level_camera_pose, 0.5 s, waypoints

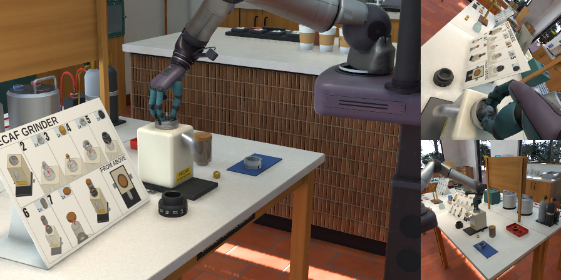R -113 473 1729, 0 100 1, -77 1 -64, 25, tips 15 28 124, 24 69 125, 6 68 125, -10 43 57, -22 41 52. Base. Camera 675, 0 30 95, 100 -1 0
R472618682500600501423501436025t500500500i500500500m500500500r500500500l500500500 B500500500

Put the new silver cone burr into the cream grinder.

R473613683501600501422501437036t500491501i500503500m500504500r500499507l500498507
